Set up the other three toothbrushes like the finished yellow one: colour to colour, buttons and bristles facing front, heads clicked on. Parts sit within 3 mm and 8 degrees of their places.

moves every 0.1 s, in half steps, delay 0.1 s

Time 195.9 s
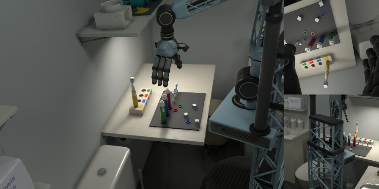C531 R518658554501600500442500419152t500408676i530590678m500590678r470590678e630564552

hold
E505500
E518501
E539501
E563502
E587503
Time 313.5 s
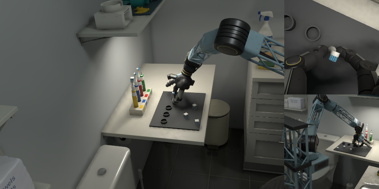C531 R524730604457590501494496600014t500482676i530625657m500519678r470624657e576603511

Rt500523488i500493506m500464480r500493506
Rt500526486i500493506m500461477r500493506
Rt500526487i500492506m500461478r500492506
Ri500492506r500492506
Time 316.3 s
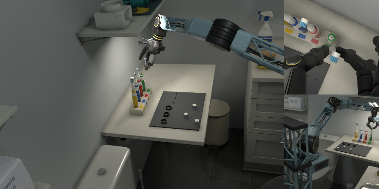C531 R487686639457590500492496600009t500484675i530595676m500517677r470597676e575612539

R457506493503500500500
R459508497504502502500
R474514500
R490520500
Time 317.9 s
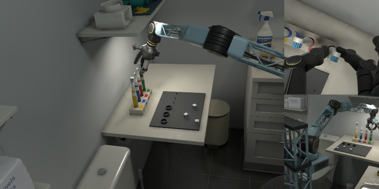C531 R478693638456590503493493599009t500484675i530595676m500517677r470597676e572619540

R498530501
R498532501
R498532501
hold
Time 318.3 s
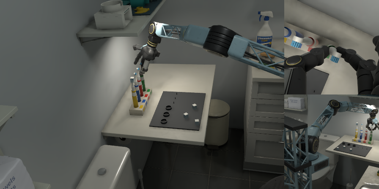C531 R479694638456590504493492599009t500485674i530595676m500517677r470597676e572619540

R497522500
hold
hold
hold
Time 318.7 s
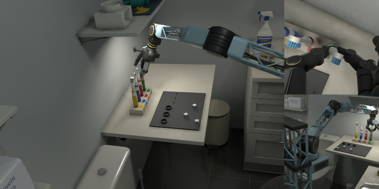C531 R479696638457590503493493599009t500485674i530595676m500517677r470597676e571620540

hold
R500504500
R498500501t500519492m500469485r500499500
Rt500506497m500489496
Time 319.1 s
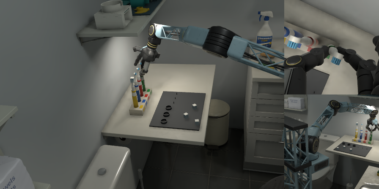C531 R479696638457590503493493599009t500485674i530595676m500517677r470597676e571619540

Rt500500499m500499500r500501500
Rt500499500m500501500r500501500
hold
Rt500499500
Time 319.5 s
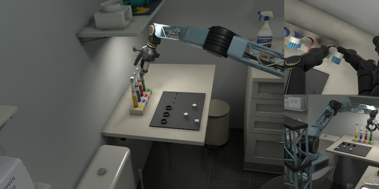C531 R478696638457590503493493599013t500483674i530595676m500519678r470597676e571620540

Rt500497500m500502500
Rt500496500m500503500
Rm500503499
Ri500504498m500501500r500503498
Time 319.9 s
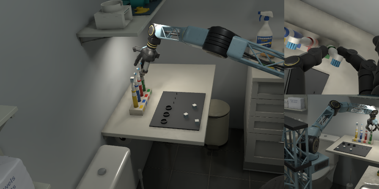C531 R478696638457590503493493599018t500480675i530595676m500521678r470597676e571620540

R502498499t500498500i500511494r500510494
R502490499t500497501i500519489m500500501r500516491
R500480500i500520488r500516490
R500476500i500518488m500501500r500515489
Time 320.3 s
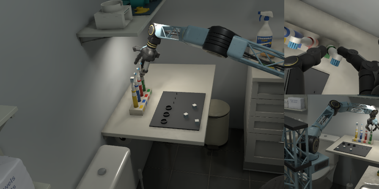C531 R478695638457590503493493599022t500477675i530608669m500522678r470609669e571619540

R500478500t500498501i500511492r500507494
R500478500i500508494r500507495e500498497
R500478500
R500486500t500499500r500506495
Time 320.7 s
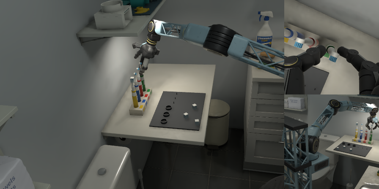C531 R478690638457590503493493599024t500476676i530623659m500523678r470617664e572618540

Ri500501499r500507494
hold
hold
R502498499
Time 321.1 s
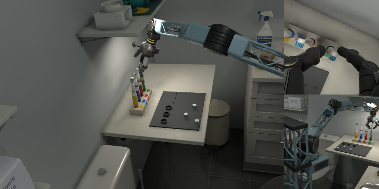C531 R478689638457590503493493599025t500475676i530624658m500523678r470624658e572617540

R503498500t500502500m500499500
R503498500t500505500m500495500
hold
Rt500505500
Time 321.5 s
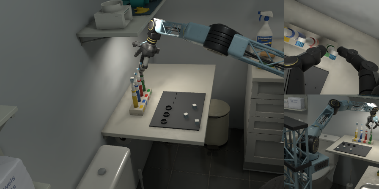C531 R479689638457590503493493599020t500477676i530624657m500521678r470624657e572617540

Rt500505500m500495500
Rt500505500m500495500
Rt500505500
Rt500505500m500499500
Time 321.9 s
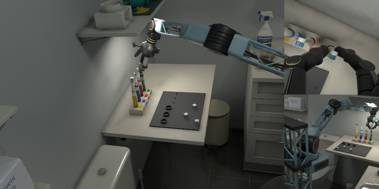C531 R479689638457590503493493599010t500482676i530624657m500516678r470624657e572617540

Rt500509496i500498502m500485494r500499501
Rt500518491i500493506m500470485r500495504
Rt500526486m500458475r500491507
Ri500492506m500461476r500492507
Rt500526486i500492506m500460476r500492506
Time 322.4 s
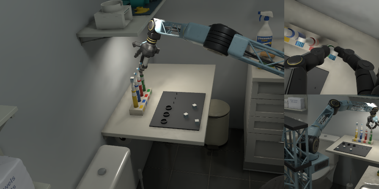C531 R479689638457590503493493599006t500485675i530619662m500514678r470620661e572617540

Ri500492506r500492506
Ri500492505r500492506
Ri500492505r500492505
R500498500500496500500i500492505r500494504
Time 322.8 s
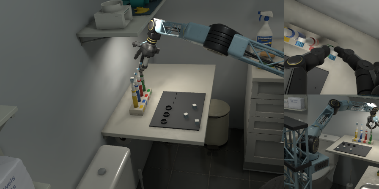C531 R479689638457590503493493599005t500485675i530610668m500514677r470611668e572617540

R500498500500492500500i500492505r500498501
R501500502500490500500i500493504r500497502
R501500502500490500500
hold
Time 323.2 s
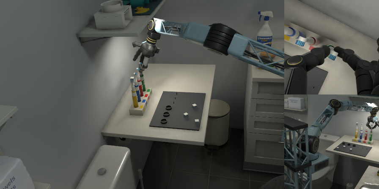C531 R479689638457590501488493599005t500485675i530601674m500514677r470606672e573617542

hold
Ri500498501r500500499
hold
hold
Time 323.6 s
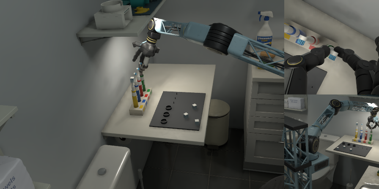C531 R479689638457590500485493599005t500485675i530599675m500514677r470602673e573617543

R502504499r500496502
R502508499i500499500r500493503
R500512500
R500518500
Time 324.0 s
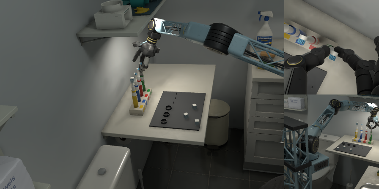C531 R479689638457590500485493599005t500485675i530597676m500514677r470598675e573617542

R500522500i500498501r500497501
R500526500
R498530501
R498532501
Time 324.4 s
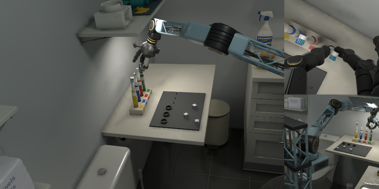C531 R479690638456590501485492599005t500486675i530595676m500514677r470594676e573617542

R498532501
hold
hold
R497534500
R497538500
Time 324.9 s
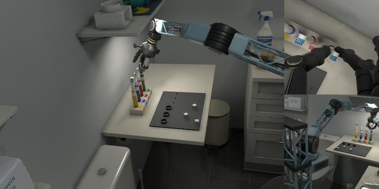C531 R479690638456590501485492599005t500486674i530595677m500515677r470594676e573617542

R497540500
R500536500
hold
R498536501
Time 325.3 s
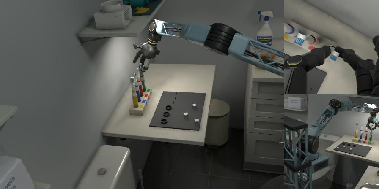C531 R479691638456590501486492599005t500486674i530595677m500515677r470594676e573617542

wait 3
R497530500
R498524501
R498518501
R498512501e494512499
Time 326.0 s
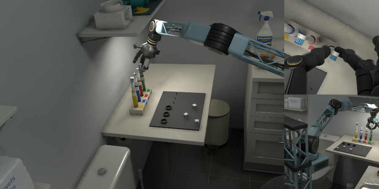C531 R479691638456590501485492599005t500486674i530595677m500515677r470594676e573617542

R497506500
R499502498t500519491m500468484
Rt500507497m500489496
R501502502t500500499m500500501
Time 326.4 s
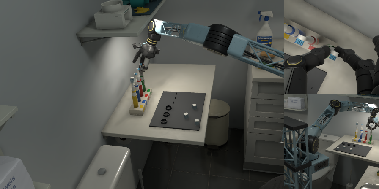C531 R479691638457590500485493599005t500486675i530595677m500514677r470594676e572618542

Rt500500499m500501500
Rt500500499
Rt500500499m500500499
Rt500497500i500502499m500502500r500502499
Rt500492501i500511494m500507500r500511494
Rt500488501i500517491m500510500r500517491
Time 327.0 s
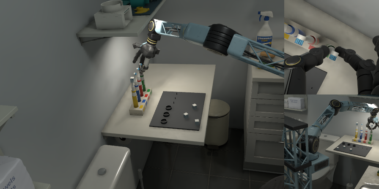C531 R479691638457590500486493599011t500483674i530595677m500517678r470594676e572618542

Rt500491501i500523486m500507500r500522487
Ri500516489r500518489
Ri500510492r500514490
Ri500505496
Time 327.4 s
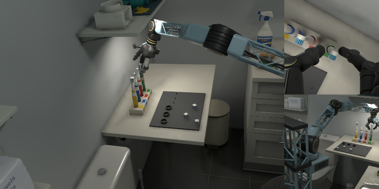C531 R479691638457590500486493599029t500473675i530617664m500525678r470616664e572618542

Ri500509492r500504496
hold
Ri500505496r500502498
Ri500505496r500505496
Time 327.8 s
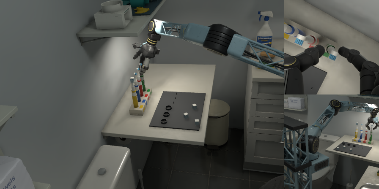C531 R479691638457590500486493599029t500473676i530621660m500525678r470622660e572618542

R504500499t500499500i500503497m500501500
R522500503r500503497
R542502502
R556506487501498502500i500503497
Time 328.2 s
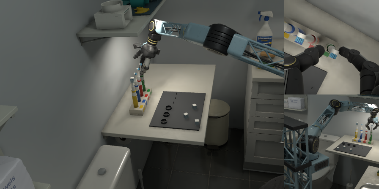C531 R480691638457590500486493599030t500472676i530623659m500526678r470625656e573617542

R560514466500496503500e510458451
R563526438497490505500e514452438
R570534421496488508500e522442437
R575538408496484511500e530436438
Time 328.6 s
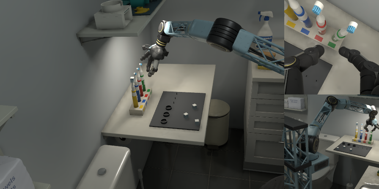C531 R492694632454589498482493598031t500472676i530622659m500526678r470625657e575608532

R577540401496482511500e533438448
R574544401493482511500e533446461
R574542401493480511500e533452471
R573542399491480512500e531458478
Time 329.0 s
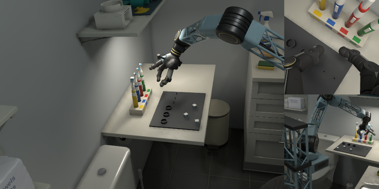C531 R508703612447584490472493596031t500472676i530622659m500526678r470625657e582595521

R573542399490480510500e527464486
R572542400492480509500e523472490
R570542401492482509500e520478490
R567540404492486509500e514484489
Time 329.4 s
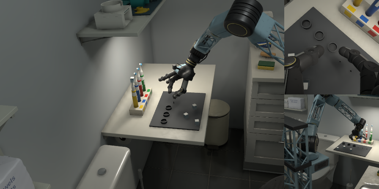C531 R524711590442578479459495591031t500472676i530622659m500526678r470625657e588587517

R563538412492488506500e510488490
R549530430494490502500e507492489
R536522449e504496489
R519512472
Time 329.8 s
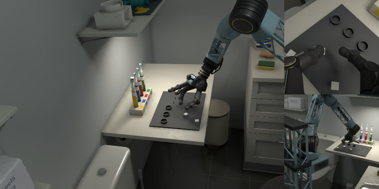C531 R537719572440574471452496588031t500472676i530622659m500526678r470625657e591583514

hold
hold
hold
R496512498500500500500
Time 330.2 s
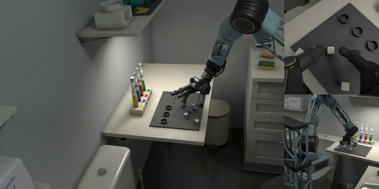C531 R539720568440574470452497587031t500472676i530622659m500526678r470625657e592583513

R491526495
R488536494
R492538496
R496534498
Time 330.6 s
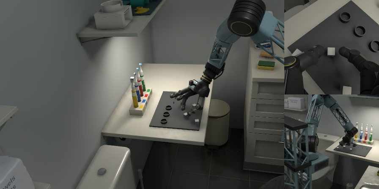C531 R537725567440574470452497587031t500472676i530622659m500526678r470625657e589586514

R499526498
R499514498e489514499
hold
hold
